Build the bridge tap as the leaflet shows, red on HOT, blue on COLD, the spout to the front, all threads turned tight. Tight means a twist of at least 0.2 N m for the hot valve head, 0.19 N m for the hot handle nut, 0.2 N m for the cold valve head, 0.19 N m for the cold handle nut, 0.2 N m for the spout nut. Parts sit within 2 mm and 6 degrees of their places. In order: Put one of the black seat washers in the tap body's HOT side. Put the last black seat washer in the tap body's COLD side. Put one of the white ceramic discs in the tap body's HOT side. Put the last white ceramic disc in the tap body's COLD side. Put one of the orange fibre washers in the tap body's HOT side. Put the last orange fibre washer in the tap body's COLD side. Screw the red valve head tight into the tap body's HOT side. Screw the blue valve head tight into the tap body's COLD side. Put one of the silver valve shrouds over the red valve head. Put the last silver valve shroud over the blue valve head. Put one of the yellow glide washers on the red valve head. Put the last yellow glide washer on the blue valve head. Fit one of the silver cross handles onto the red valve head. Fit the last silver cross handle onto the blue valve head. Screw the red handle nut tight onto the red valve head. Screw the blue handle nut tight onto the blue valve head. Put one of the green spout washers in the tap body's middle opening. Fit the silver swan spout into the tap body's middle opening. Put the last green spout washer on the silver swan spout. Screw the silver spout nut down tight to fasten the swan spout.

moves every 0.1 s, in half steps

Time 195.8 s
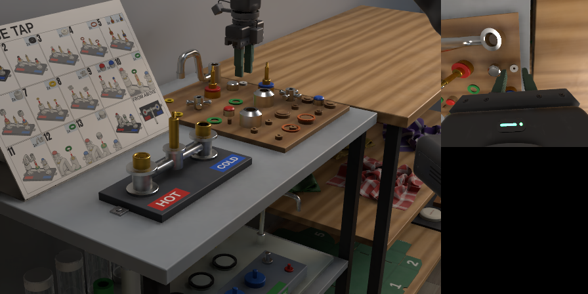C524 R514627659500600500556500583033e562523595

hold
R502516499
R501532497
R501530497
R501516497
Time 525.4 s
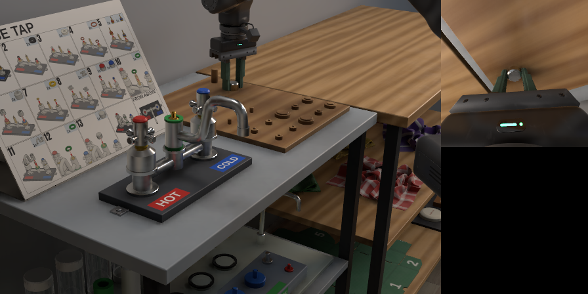C524 R507633649500600500419500442031e557524590

hold
hold
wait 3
R504492499
R503482495
R498474482500496500500
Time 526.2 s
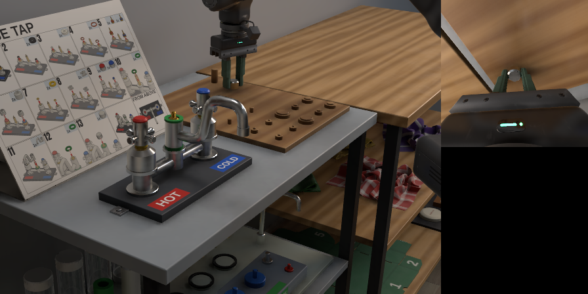C524 R507631649500600500419500441029e558523590

R493468463500492500500
R486462435500488500500
R481456414500484500500
R479456406500480500500
R479460406500478500500
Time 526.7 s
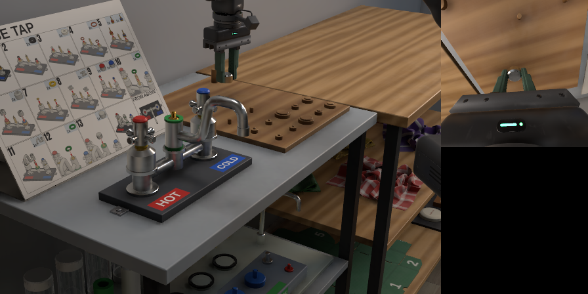C524 R502621629500600501429500430029e559512578

R479462406498478501500
R480460403498480501500
R480460403500480500500
R480462402500480500500
R478462402500480500500
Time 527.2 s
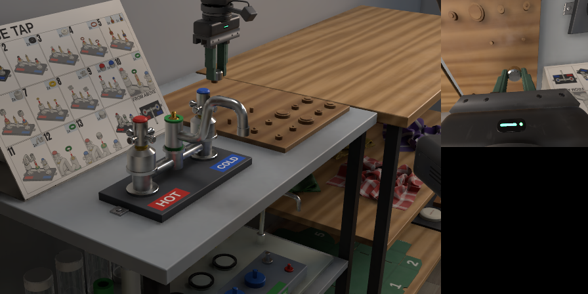C524 R496611602500600500444500417029e561502562

R478462404498480501500
R480464403498478501500
R478462404500478500500
R478462404500480500500
R478464404500480500500
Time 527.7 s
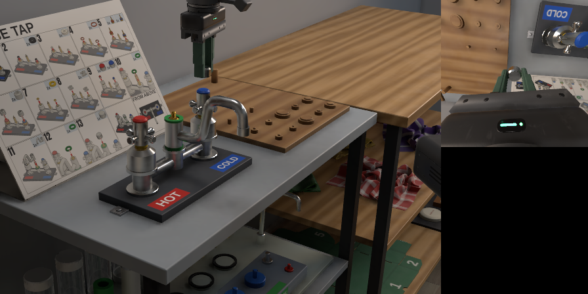C524 R490603579500600500459500409029e563496547

R480466403498480501500
R480466402498480501500
R478470402500478500500
R478472402500478500500
R477476400500480500500
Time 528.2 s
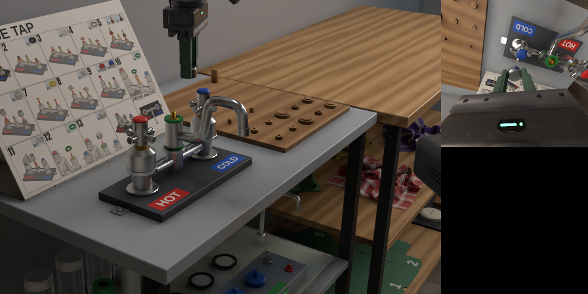C524 R483594549500600500480500402029e565493534

R479484400498480501500
R478498402498480501500
R481514412500482500500
R487532439500488500500
R495542470498494501500
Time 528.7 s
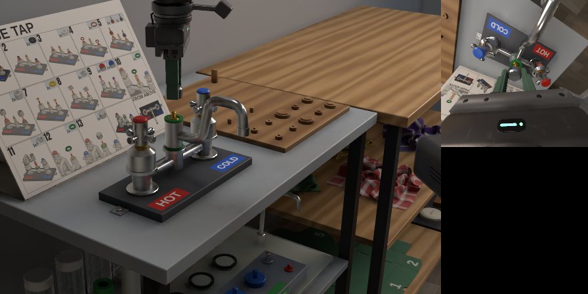C524 R478598527500600500495500400029e562497523

R500528492
hold
R503498501
hold
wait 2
R501498504
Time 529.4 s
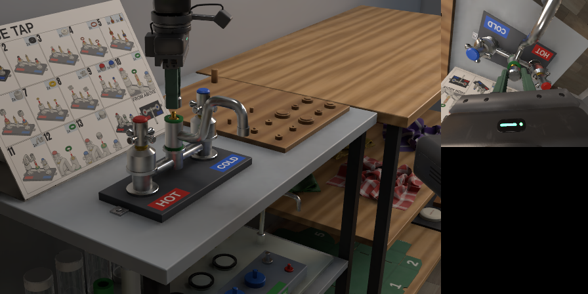C524 R478600527500600500496500400029e560498522

R501500504
hold
R503498501
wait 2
R503502501
R503506501
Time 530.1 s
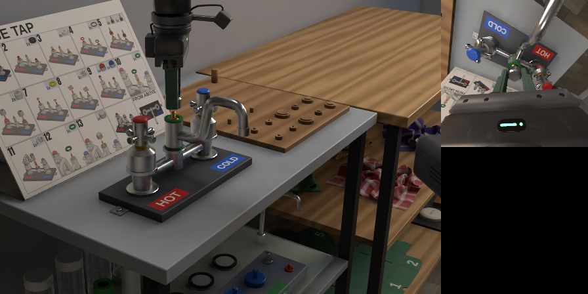C524 R478601527500600500496500400029e560498523

R503512501
R502516499
R502516499
R503512501500506500500
R501506502500546500500
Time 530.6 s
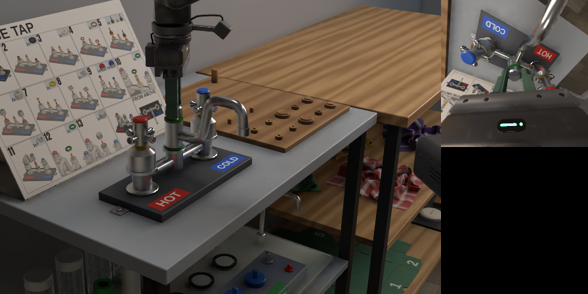C524 R478605527500600500489500401029e558500522

R501500502500588500500
R501502502500608500500
R501502502500612500500
R501502502500612500500
R503502501500612500500
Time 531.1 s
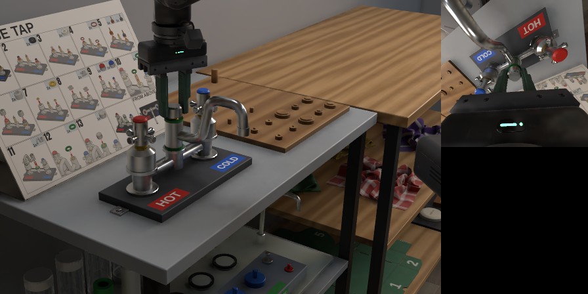C524 R478605527500600500410500456029e558500522

R503502501500612500500
R503502501500612500500
R503502501500612500500
R503502501500612500500
R503502501500612500500
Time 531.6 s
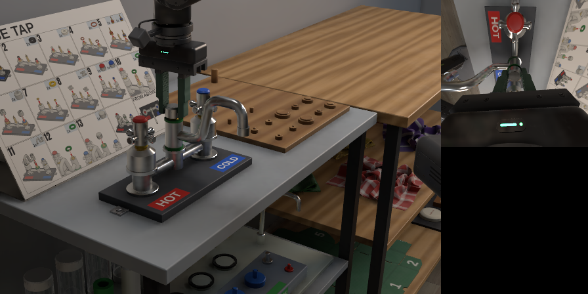C524 R478605527500600500418500557029e558500522

R503502501500612500500
R503502501500612500500
R503502501500612500500
R503502501500612500500
R503502501500612500500
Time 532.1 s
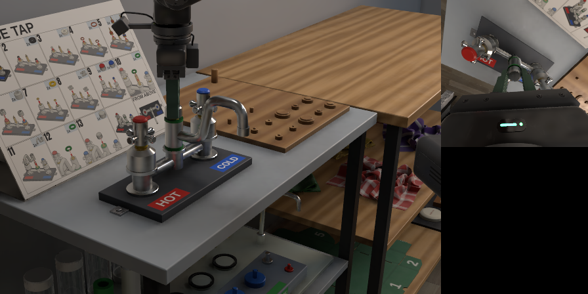C524 R478605527500600500508500600029e558500522

R503502501498612501500
R503502501498612501500
R503502501500612500500
R503502501500612500500
R503502501498612501500
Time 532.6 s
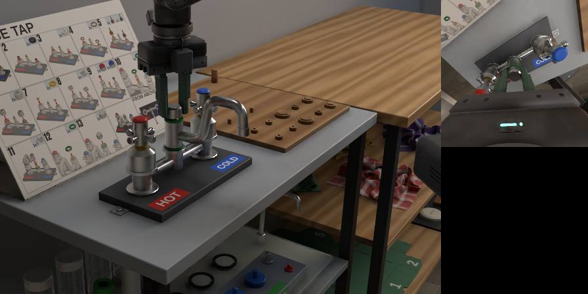C524 R478605527500600500586500551029e558500522

R503502501500612500500
R503502501500612500500
R503502501500612500500
R503502501500612500500
R503502501500612500500
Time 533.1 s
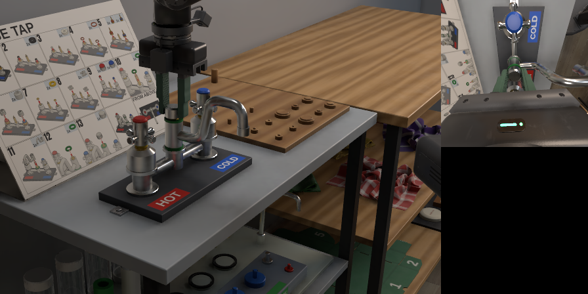C524 R478605527500600500581500442029e558500522

R503502501500612500500
R503502501500604500510
R501502502500566500507
hold
hold
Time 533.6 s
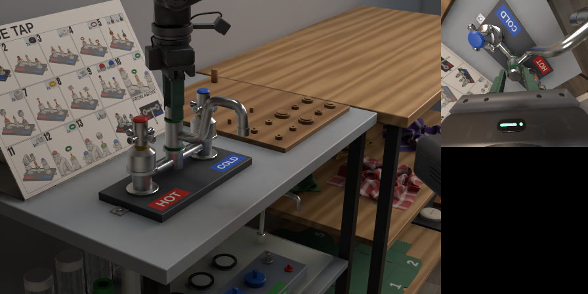C524 R478605527500600500533500406039e558500522

hold
hold
hold
hold
R502498499500450500500
R502498499500400500500
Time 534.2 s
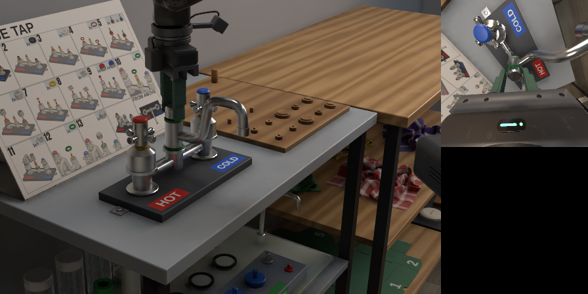C524 R478605527500600500556500417036e558500522

R503498501500384500500
R503498501500382500500
R503498501498380501500
R502498499498380501500
R503498501500382500500
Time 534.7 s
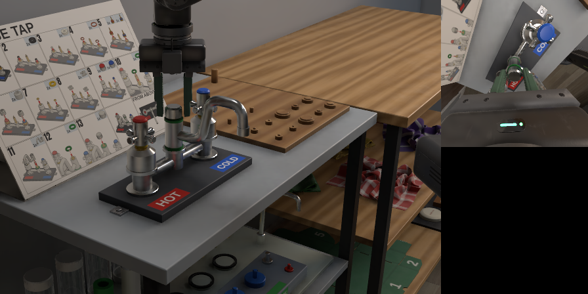C524 R478605527500600500599500515036e558500522

R503498501500382500500
R503498501500380500500
R501498502500380500500
R500498500500380500500
R502498499500380500500
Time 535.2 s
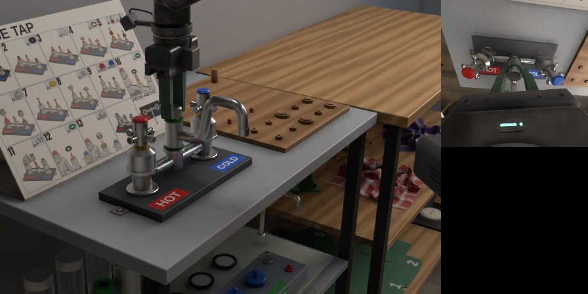C524 R478605527500600500529500596036e558500522

R503498501500380500500
R503498501500382500500
R503500501500382500500
R502500499500380500500
R502498499500380500500
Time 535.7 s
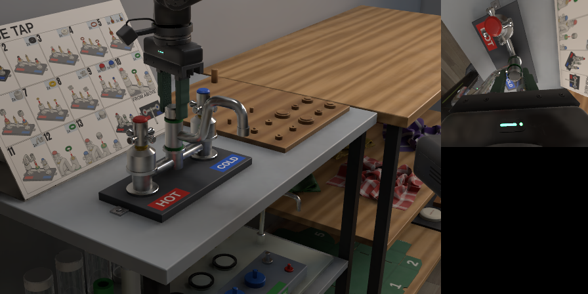C524 R478605527500600500426500568036e558500522

R501498502500382500500
R501498502500382500500
R503500501500380500500
R503498501500380500500
R503498501500388500464
